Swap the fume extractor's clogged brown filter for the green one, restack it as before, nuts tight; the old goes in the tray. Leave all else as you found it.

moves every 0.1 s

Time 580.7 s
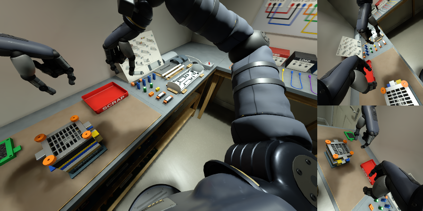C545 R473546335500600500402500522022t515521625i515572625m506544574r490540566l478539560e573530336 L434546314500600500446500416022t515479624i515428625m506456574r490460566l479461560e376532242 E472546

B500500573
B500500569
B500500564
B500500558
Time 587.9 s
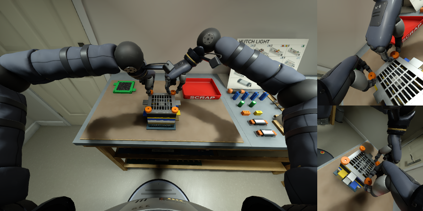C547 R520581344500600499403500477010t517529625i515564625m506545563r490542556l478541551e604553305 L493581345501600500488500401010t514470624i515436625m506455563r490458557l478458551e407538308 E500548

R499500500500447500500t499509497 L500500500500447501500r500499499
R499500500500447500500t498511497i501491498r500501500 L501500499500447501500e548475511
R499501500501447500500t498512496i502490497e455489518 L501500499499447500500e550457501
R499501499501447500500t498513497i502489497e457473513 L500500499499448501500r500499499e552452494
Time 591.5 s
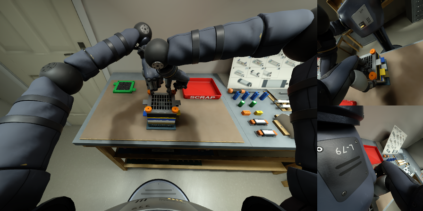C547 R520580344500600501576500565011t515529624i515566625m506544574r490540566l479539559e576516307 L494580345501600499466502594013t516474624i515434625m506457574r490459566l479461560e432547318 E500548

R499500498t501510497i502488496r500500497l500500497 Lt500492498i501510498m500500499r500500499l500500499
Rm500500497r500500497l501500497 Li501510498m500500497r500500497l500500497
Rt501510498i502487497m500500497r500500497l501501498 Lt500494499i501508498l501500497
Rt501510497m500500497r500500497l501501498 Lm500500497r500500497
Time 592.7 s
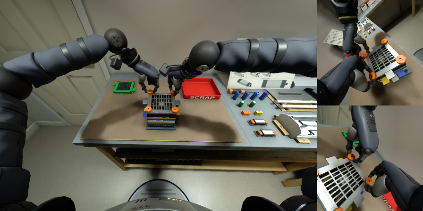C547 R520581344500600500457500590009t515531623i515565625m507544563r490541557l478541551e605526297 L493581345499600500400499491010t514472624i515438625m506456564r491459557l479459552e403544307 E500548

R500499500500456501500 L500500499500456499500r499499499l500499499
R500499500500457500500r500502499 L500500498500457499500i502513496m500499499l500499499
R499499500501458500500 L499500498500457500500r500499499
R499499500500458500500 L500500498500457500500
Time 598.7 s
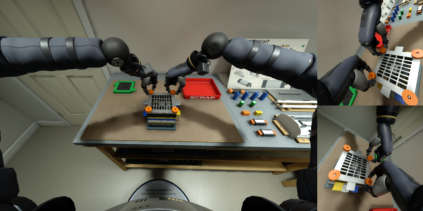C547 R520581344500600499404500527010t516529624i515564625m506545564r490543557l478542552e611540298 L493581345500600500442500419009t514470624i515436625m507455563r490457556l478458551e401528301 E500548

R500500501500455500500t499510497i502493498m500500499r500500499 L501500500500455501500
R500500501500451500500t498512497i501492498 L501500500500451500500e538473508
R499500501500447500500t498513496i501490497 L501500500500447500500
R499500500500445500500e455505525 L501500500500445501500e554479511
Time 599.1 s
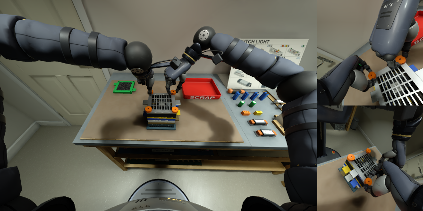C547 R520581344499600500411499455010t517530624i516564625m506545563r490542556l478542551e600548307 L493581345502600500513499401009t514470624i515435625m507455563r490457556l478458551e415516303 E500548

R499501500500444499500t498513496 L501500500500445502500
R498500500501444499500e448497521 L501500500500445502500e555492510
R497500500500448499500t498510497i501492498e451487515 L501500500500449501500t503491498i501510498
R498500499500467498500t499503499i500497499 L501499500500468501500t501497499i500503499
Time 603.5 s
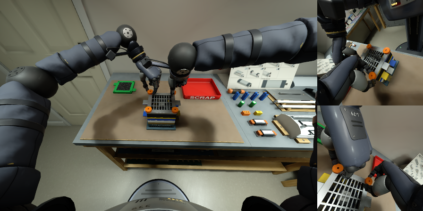C547 R520581344500600500511500599009t516530624i515565625m506543569r490540561l479540555e592517302 L493581345499600500410499544010t514471624i515436625m507457567r491460559l479460554e415547313 E500548

R500499499500447500500i502486496m500500497r500500497l500500498 L500499499500446499500t504489498i501509498m500500497r499499498
R500499499501450501500e539523486 L500499499500449499500t504487497i502511497m500499498r499499498l500499498e466484478
R500499499501454501500t500513496m500500497r500501497l500501498 L500499499501454499500t504485496i502512496m500499498e476473480
R501499500500457500500 L500500499501457499500r500499498
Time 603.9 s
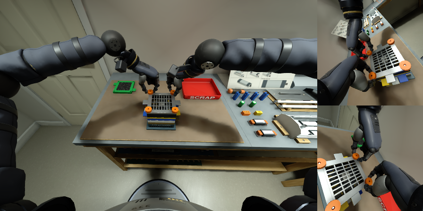C547 R520581344500600500441500581009t516530624i515564625m507543565r490540558l479540553e608526296 L493580345500600500404500472010t514471624i515437625m507456564r490459557l478459552e401539304 E500548

R501499500500458500500 L500500499500459500500m500499499l500499499
R500500501500459501500i502487496m500501498r500501499l500501498 L501499499500460500500t505485496r500499499
R500500501500459501500 L501500499500459500500r500499499e510471496
R500499500501458500500 L501500499501457500500e517466498
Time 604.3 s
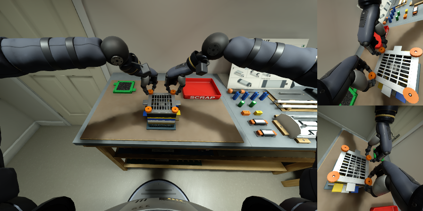C547 R520581344500600499405500532010t516529624i516563625m507544563r490541557l478541551e611536297 L493581345500600499438500421010t514470624i515436625m507455563r490458556l478458551e400528301 E500548

R500500500501456500500m500501499r499501499 L501499499501456501500
R500500500500452500500 L501500499500453501500e535471506
R499500500500448499500 L501500500500448500500
R499500500500445499500 L501499500500446501500
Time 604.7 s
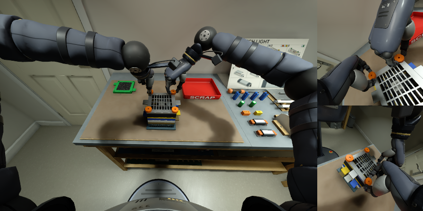C547 R520580344500600500405500470011t517529624i516563625m507545562r490542556l478542551e602544306 L493580345501600499497499400010t514470624i515436625m507455563r490457556l478458551e414516303 E500548

R499500500500444500500 L501500500500445501500e555483511
R499500500500444500500 L501500500501445501500
R499500499500445499500t497513496i501490497r500501500e449494517 L501499500500446502500t506488497i502512497
R498500499500461498500t499506499i501495499 L501499500500461501500t503495499i501505499
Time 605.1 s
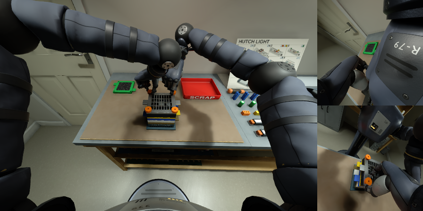C547 R520580344499600500465499406011t518528624i515563625m507545562r490542556l478542551e581546315 L493581345501600500576499435010t515470624i515435625m507455563r490457556l478458551e435512307 E500548

R498500499500483498500t500499500i500501500r500499500 L501499500500483501500t499500500i500500499
Rt500498500i500502500r500499500 Lt499502500i500499500
Rt500497500i500503500 Lt500503500i500498500
Rt500497500i500504500 Lt500504500i500497500
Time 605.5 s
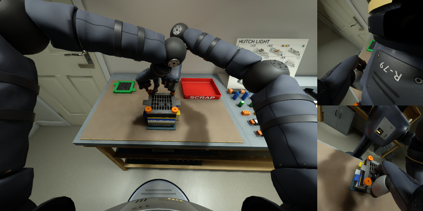C547 R520580344499600499472499404015t518525625i516566625m507545562r490542556l478542551e577545316 L493580345500600500581500441014t514472624i515433625m507455563r490457556l478458551e439512308 E500548

Rt499495500i500506500m500499504r500499502l500499501 Lt501506500i500494500m500501504r500502502l500501501
Rt498496500m500499506r500499506l501498505 Lt501505500i500496500m500502507r500502506l501502505
Rm500500506r500499505l500499504 Lm500502507r500500505l500501503
Rt498499500m500500506l501498504 Lm499500506r500500503l501502505
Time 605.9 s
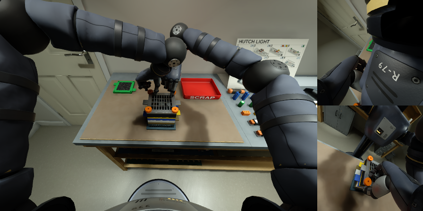C547 R520580344500600500472500404021t516521625i516571625m507544569r490540561l478540555e577545316 L493580345500600500581500441020t515478624i515428625m507457570r490459561l478459555e439512308 E500548

Rm500500505r500500502l500499504 Lt500501500m499500504r500500502l500501504
R500499500500516500500i499501500m500499504r500500502l501500504e514497496 L500500500500516500500r500500502
R500499500500539500500r500500502 L500500500500539500500m500500502r500500502l500500502e468497493
R501499500500552500500m500500502r500500502 L500499500500552500500r500500502
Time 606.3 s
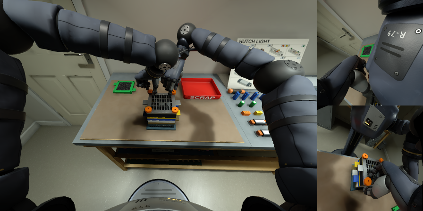C547 R520580344501600500439500421022t515521625i515572625m507543573r490540564l479539559e584544314 L493580345500600500553500415021t515478624i515428625m506457574r490459563l478461559e433512306 E500548

R501499499500555500500r500500502l500500501e550498479 L500499499500554499500r500500502l501500501e449508490
R500500500500555501500r500500502 L500500499500554499500r500500502
R500500500500555501500e543489473 L499501499500555500500e450520489
R500500500500552501500 L499500500500552500500r500501501
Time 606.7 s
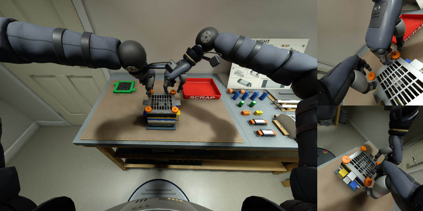C547 R520581344501600499400501491022t515521625i515573625m507544574r490540566l479539560e604542304 L493580345499600500473499404021t515478624i515428625m506457574r490459566l479461559e411517302 E500548

R500499499500547501500e525476476 L500499500500547499500
R500499499500544501500 L500500500500544499500
R500499500501542500500 L500500500500542499500
R500500500500541500500e500470487 L500500501500540499500
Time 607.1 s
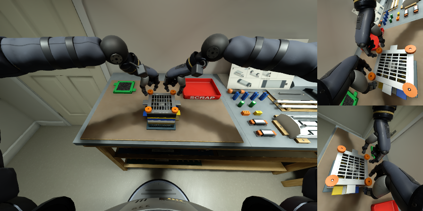C547 R520581344500600500416500554022t515521625i515573625m507544574r490540566l479539560e611531296 L494580345499600500420500440021t515478624i515428625m506457574r490460566l479461559e400528301 E500548

R500500500500541501500 L500500501500540499500e497541511
R500500499500541501500 L500500500500541500500e505551517
R499500500500541500500e484485506 L499501501500541500500
R499500501500546500500e477495516 L499501501500546500500
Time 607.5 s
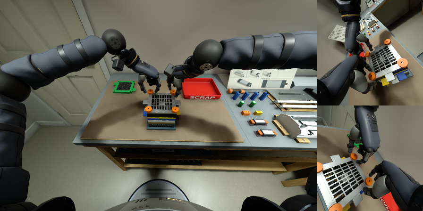C547 R520580344500600500464500593022t515521625i515573625m507544574r490540566l479539560e606520294 L493580345500600500400500498021t515478624i515428625m506457574r490460566l479461559e402545306 E500548

R500500500500552500500 L500500500500551500500
R500500500500554500500 L501501500500554500500
R499500500500555500500t500503500i500498500e449481515 L500501500500555500500t501498500i500502500e548503520
R499500500499555500500t500512500i501490500 L500500500501555501500t500489500i500510500
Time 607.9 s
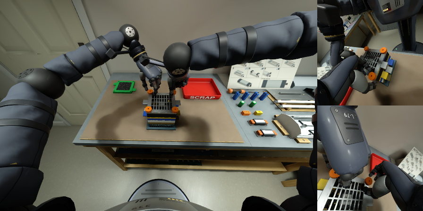C547 R520580344500600501543499590020t515523625i515571625m507544574r490540566l479539560e588514302 L493580345501600499430501571019t515477624i515429625m506457574r490460566l479461559e419549315 E500548

R500500499499554500500i501489500e450492513 L500499500501554501500t500497500i500503500e551490513
R500500499499537500500t500504499i500496499m500500499 L501499500500536501500i500501500
Rt501506498i501493498m500500497r500500498l500500498 L501499500500514501500t500501500i500505500
R499500498499503499500t502511496i502488496r500500497l501500497 L500500500501503501500t500501500i500505500
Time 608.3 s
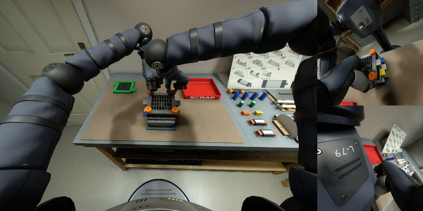C547 R520581344500600500577500564010t515530624i516566625m507544572r490540565l478539559e575512305 L493580345500600499467501594014t515475624i515435626m506457574r490460566l479461559e433547318 E500548

Rt501512496m500500497r500500497 Li500505500
R499500499500500500500t501512497i502487497m500500497r500500497l501501497 Lt500496499i500504498
Ri501486496m500500497r500500497 Lt501490498i501509497m500500497r500499498l500500498
Rt501510497m500500497r500500497l500500498 Lt501485496i502514495r500500497
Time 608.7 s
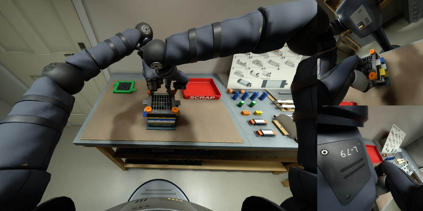C547 R520581344500600501577499564008t516532624i516566625m507544569r490540561l479540555e574512306 L494581345500600500467500594010t515472624i515436625m506457573r490460565l479461558e433547318 E500548

R500499499500498500500m500500497r500500497l500500498 L499500500500498500500m500500497r500500497l501500497
R500499499500481500500m500500497l500500498 L499500500500481500500t501488497i502514496m500500497r500500497e481498496
R500499499500460500500t501511497m500500497r500501497l500501498 L500499500501460500500m500500497r500500497l501500498
R500499499500448500500e548508487 L499499499501448500500m500500497r500500497l500500498
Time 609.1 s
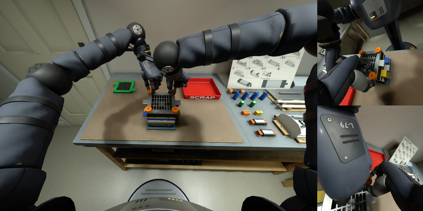C547 R520580344500600500546500589008t516531624i515566625m507544565r490541558l479541553e582513304 L494580345499600501433499574009t515471624i515437625m506456569r490460561l479461555e425547317 E500548

R499499500500445500500t500511497m500501498l500501498 L499500500500445500500m500500497r500500497l500500498
R499499499500446500500e550518484 L499500500500445499500e452493480
R500499499500447501500m500501498r500501499l500501499 L499500500500446499500t503488497m500500497r500499497l500499498
R500499500500451501500 L499500499500450499500e468483479
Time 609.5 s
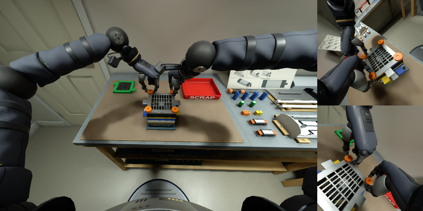C547 R520581344500600500468500595009t515531624i515565625m507545563r490541556l478542551e602521297 L493580345499600500400499502010t514471624i515437625m506456566r491459558l479460553e405544308 E500548

R500499500500455500500 L500500499500455499500m500500497l500499498e478474481
R499499500501457500500r499502500 L500500499500457499500
R499499500501459501500 L500500498500458500500m500499498r499499499l500499499
R500499500500459501500 L500500498500459500500e503471492
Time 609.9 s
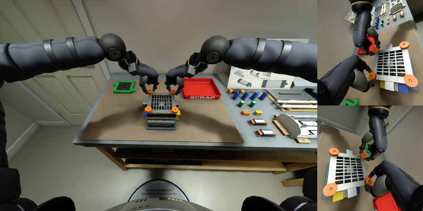C547 R520581344500600500418500557010t515530624i515564625m507545562r490543556l478542551e611531295 L493580345500600499419499442010t514471624i515437625m506456563r490459557l478459551e399533302 E500548

R500499500500458500500t502513496i502489497 L500500498500459500500
R499499500501457500500 L500500498501458500500r500498499e519469499
R499500499500456500500 L500500498501456500500
R500500499500452500500 L501500498500451500500e537471507
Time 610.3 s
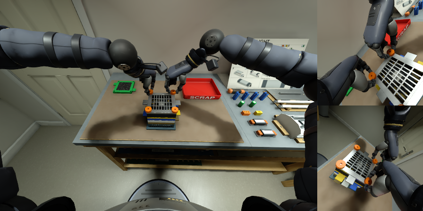C547 R520580344500600500400500504010t516529624i515564625m507545562r490543556l478542551e608541301 L493580345500600500462500407010t514471624i515437625m506455563r490457556l478458551e405521301 E500548

R499500499500447499500 L501500499500447501500
R499500499500445499500 L501500499500445501500e553478511
R499500499500445500500 L501500499500445501500
R499500499500444499500t499514496e449501521 L501500499500445501500e554492509
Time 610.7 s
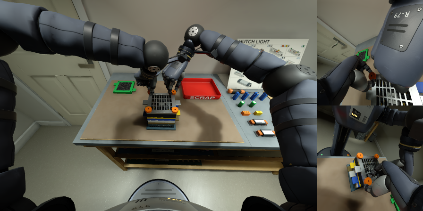C547 R520581344499600500435499424010t517529624i516564625m507545562r490543556l478542551e591546312 L493580345501600500550499413010t513471624i515437625m506455563r490457556l478458551e426512305 E500548

R499500499500446499500t499511497i501492498 L501500499500447501500t504490498i502511497
R499500498500465499500t499504499i500497499 L501500499500466501500t502496499i501504499
R499500499500487498500t500499500i500501500 L502500499500487501500t500501500i500499500
Rt499498500i500502500 Lt500502500i500498500
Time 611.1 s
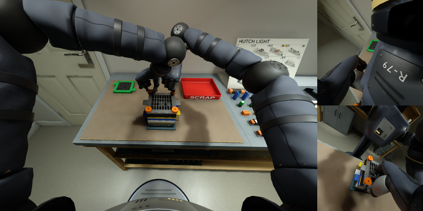C547 R520580344499600499472499404012t518528624i515565625m507545562r490543556l478542551e577546316 L493580345500600500581500441012t513472624i515434626m506455563r490457556l478458551e439512307 E500548

Rt499497500i500503500 Lt500504500i500498500
R500500499t499497500i500504500 L500500500500500500500t500505500i500498500
Rt499494500i500505500m500499505r500500503l500500502 Lt501505500i500494499m500501505r500501502l501502502
Rt499496500i500504500m500499506r500498506l501498505 Lm500501506r500502506l501502506
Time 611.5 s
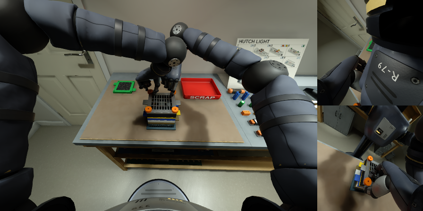C547 R520580344500600499472499404019t517523624i515570625m507544565r490543558l478542552e577545316 L493580345500600500581500441019t514477624i515430625m506456565r490458557l479460552e440512307 E500548

Rt499497500m500500506r500499503l500499503 Li500497500m500500506r500502504
Rt499499500i500502500m499500506r500498505l501498505 Lm500500506r500503504l500501503
R500500500500502500500t499500500m499500505 L500500500500503500500m500500505r500502503l500500502
R500500500500520500500m500499504r500498503e518498495 L500500500500521500500t501501501m500500502r500501503l500500502
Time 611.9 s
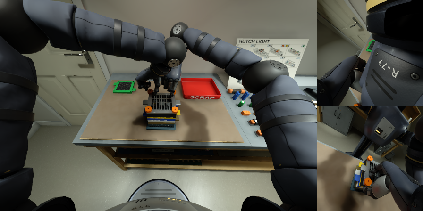C547 R519580344500600499467500406022t516521624i515572625m506544572r490541564l479539558e577545316 L494580345500600500577500436021t514478624i515428625m506456573r490461563l479461557e439512307 E500548

R500500500500542500500m500500502r500500502l500500502 L500500500500542500500m500500502e465497493
R501498499500553500500r500500502 L500499499500552500500r500500502l500500502
R501498499500555500500m500500501e550498478 L500499498500554500500e448509490
R500499500501555501500 L499500499500555499500r500499501
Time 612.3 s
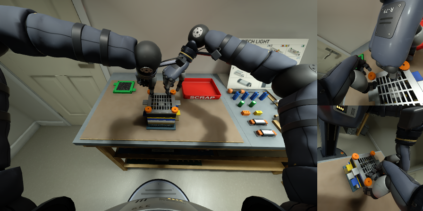C547 R520580344501600500410501456022t515521624i515573625m506544574r490540566l478539559e595545310 L493580345499600500510500400022t515479625i515428625m506457574r490461565l478461560e421513304 E500548

R500499500501555501500e542489473 L499500500500554499500r500499501e450521489
R500499500500551501500 L499500500500550499500
R500499500500547501500e523476477 L500500500500546499500
R500499500500544501500 L500500501500544499500
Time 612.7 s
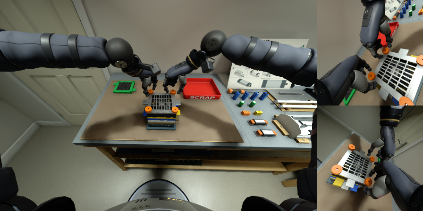C547 R520580344501600500404501529022t515521624i515573625m506543574r490540566l478539559e609537299 L493580345500600500440500420022t515479625i515428625m506457574r490460566l478461560e403523300 E500548

R500499499500542501500e507471484 L500499501500542499500
R500500499500541501500 L500500501500540500500e491531506
R500499500500540500500 L500500500500540500500e498544513
R499500500500540500500 L500501500500541500500e507548517
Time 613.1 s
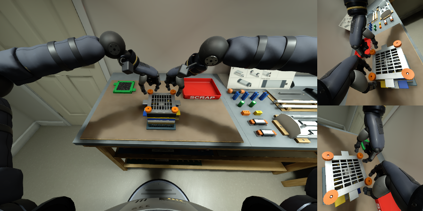C547 R520580344500600500439500579022t515521624i515573625m506543574r490540566l478539559e610525294 L493580345500600500405500469022t515479625i515428625m506457574r490460566l478461560e399538303 E500548

R499500500500542500500e483491509 L499501501500542500500
R499500500500547500500e476497517 L499501501500547500500
R500500500500553501500 L501500500500552500500
R500499501500555500500 L501500500500555500500
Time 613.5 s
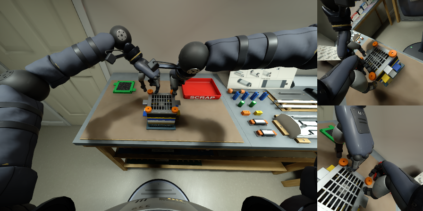C547 R520580344499600500507500600022t515521624i515573625m506543574r490540566l478539559e599520299 L493580345500600500409500541022t515479625i515428625m506457574r490460566l478461560e409549311 E500548

R499500501500555500500t500504500i500498500e448482517 L500500500500555500500t500495500i500504500e548500519
R499500500499555500500t500511500i500490500 L500500500501555500500t500488500i500511500
R500500499499552499500 L500500500501551500500t500494499i500505499e547488511
R500501498499532499500t499504500i500491500 L501500500500532501500t500497500i500503500
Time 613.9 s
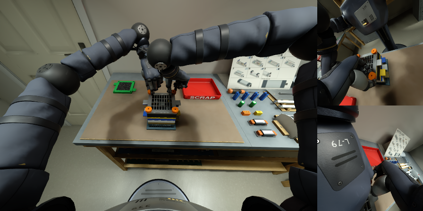C547 R520580344500600501574499567010t515529625i515566626m506543574r490540566l478539559e578515306 L494580345501600499463501593012t516472625i515434625m507456574r490460566l478461560e430548318 E500548

R500500498499511500500i500499500 Lt499497499i500503499
R500500498499502500500t501505498i501494498m500500499r500500499l501500499 Lt500491498i501509498m500500499r500500499l500500499
Rt501511497i501489497m500500497r500500497l501500497 L500499499501500501500t500486496i502514496m500500497r500500497l501500497
R500501499500496500500t502513496i502486496 L500499499501496501500t500493498i501507499
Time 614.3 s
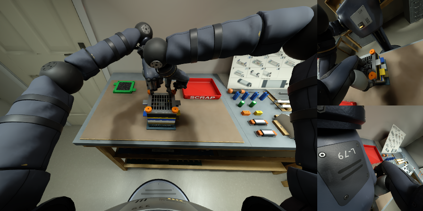C547 R520580344500600501577499564009t515531624i515566625m506544572r490540564l479539558e575515307 L494580345500600499466501594010t516471624i515436625m507456572r490460564l479461558e433546318 E500548

R500500499500477500500m500500497r500500497l501500497e519498494 L500500499501477501500m500500497r500500497l501499497
R500500499500456500500t502513497i502486496m500500497r500500497 L500500500501457500500m500500497r500500497
R500500499500447500500t500511497i501488496m500500497l500500498 L499499500500447499500t501492498m500500497r500500497l500500498e449501485
R500500499500445500500t499506499i500492498m500500497r500500497l500500498e551515484 L499499500500445499500t502490498i501507498m500500497r500500497l500500498
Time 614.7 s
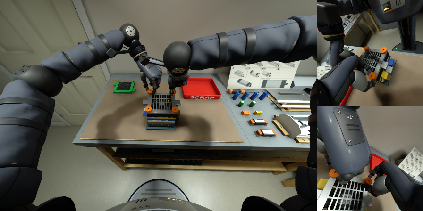C547 R520580344500600500523500597008t516531624i515565625m507544569r490540561l479539555e589517303 L493580345499600500416500555010t514472624i515436626m507456568r490460560l479460555e418547315 E500548

R500500499500445500500t499505498i501493498m500500497l500500498 L500500500500445500500t503488497i501509497m500500497r500500497l500500498
R500499499500446500500t499507498i501492498m500500497r500501497l500501498 L500500499500446500500t503487497i501511497m500500497l500499498
R500500500500451500500t500509498i502490498m500500497e533522487 L500499499501450499500t503486496i501511496m500500497r500499498l500499498e470478478
R500500500500456501500t500510498i502488497m500500497r500501498l500501498 L500499499501455499500t504484496i502513496l500499498e479470480
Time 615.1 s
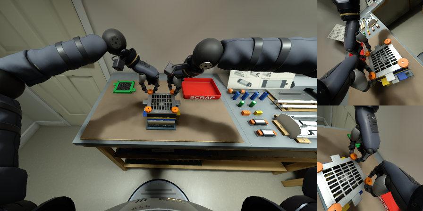C547 R520580344500600500448500585009t516530624i515565625m507544565r490541558l478540552e607526296 L493580345499600500402499480010t514471624i515437625m507456565r491459558l479459552e402541305 E500548

R500499500500458501500t499506499i501494499m500501498r500501499l500501499 L500499499500457499500i502512496m500499498
R500500500501458500500m500501500r500502499 L500500499500458500500r499499499l500499499
R500500500501457500500r500501500 L500500499501458500500
R500500500500457500500t500508498i501494498 L501499499501457500500e514468497
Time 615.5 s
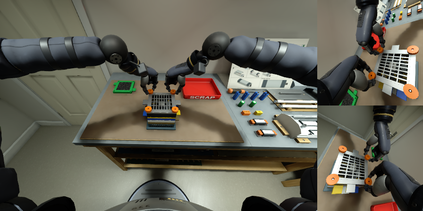C547 R520580344500600500407500538010t516529625i515564625m507545564r490542557l478541552e611536297 L493580345500600500433500426010t514470624i515436625m507455563r490458556l478458551e400529301 E500548

R500501501500456500500t500510497i501492498 L501500499500456500500t505486496i502514496r500498499e523465500
R500501500500454500500t500512496i502491497m500500499r500501499 L501500500500454500500
R499500500500450500500t499513496i502490497 L501500500500450501500e541473508
R499501500500446499500t499514496i502489497l500501499 L501500500500447501500
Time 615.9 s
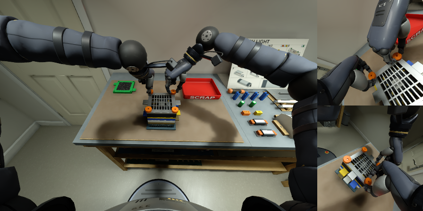C547 R520580344500600500405499468010t517529624i516563625m507545563r490543556l478541552e603544305 L493580345501600499499499400010t514470624i515436625m507455563r490457556l478458551e412516302 E500548

R499501500500444499500i501489497 L501500500501445501500e554480510
R499501500500444499500t498515496 L501500500501445501500
R499501499500445499500e449499519 L501499500500445501500
R498500499500453499500t498509498i501493498e456492513 L501499500500453501500t503492498i501508498
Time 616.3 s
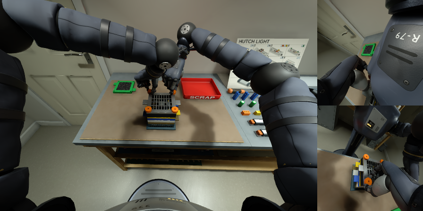C547 R520580344499600500458499409009t517529624i515563625m507545563r490543556l478542551e583546315 L493580345501600500572499430010t514470624i515436625m507455563r490457556l478458551e433511306 E500548

R498500499500474499500t500501500i501499500 L501499500500474501500t500499500i500502500
Rt500499500i500501500 Lt500501500i500499500
Rt499498500i500503500 Lt500503500i500498500
R499500499500499498500t499497500i500504500 Lt500504500i500497500
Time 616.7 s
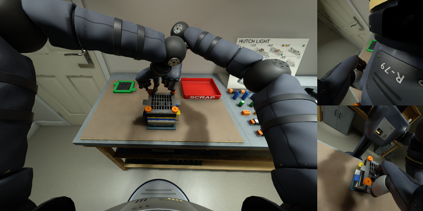C547 R520580344499600499472499404014t518526625i515565625m507545563r490543556l478542551e577544316 L493580345500600500581500441013t514472624i515433626m507455563r490457556l478458551e439511307 E500548

Rt499495499i500506500m500500502r500499501l500499501 Lt500507500i500495500m500500502r500501501l500501501
Rt498494499i500505500m500499506r500500503l501497503 Lt501506500i500495500m500501505r500501502l500500503
R501500500t498497500m500500506r500499504l501497504 Lm500500506r500502506l500501504
Ri499502500m500500506l501499505 Lm499500506r500501504l501503504
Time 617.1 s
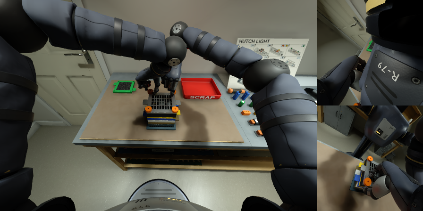C547 R520580344500600499472499404021t516521624i515571625m507544569r490542560l479539554e577544316 L493580345500600500581500441022t515479624i515428626m507456569r490459560l478459554e439511307 E500548

Rm500500505r500497504l500500503 Lm499500505r500501506l501502505
R500500500500509500500m499499504r500498504l500499503 L500500500500509500500m500501504r500501505
R500500500500530500500m499500502r500498503l500500502e527500493 L500500500500530500500r500501503e477496495
R500500500500547500500m500500501r500500502 L499500499500547500500m500500502r500500502l500500502
